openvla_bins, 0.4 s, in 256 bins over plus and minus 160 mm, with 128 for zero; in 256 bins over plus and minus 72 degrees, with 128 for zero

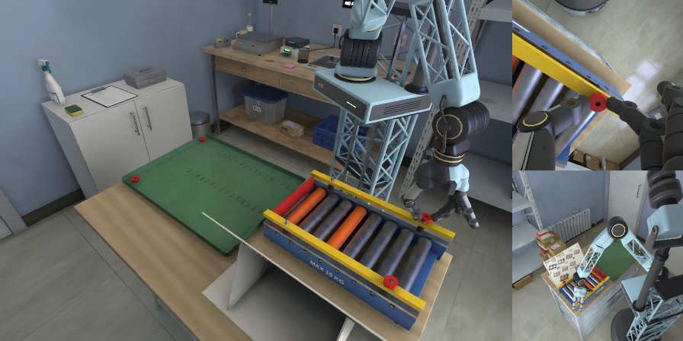R 469 120 805, 7 82 57, 99 2 -15, 22, tips 0 -23 175, 30 95 176, 0 22 178, -30 106 172. Base. Camera 715, 0 -80 -60

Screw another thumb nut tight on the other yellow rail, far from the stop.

129 128 128 127 189 174 11 128 128 128 128 128 128 128 128 128 128 128 128 128 128 128
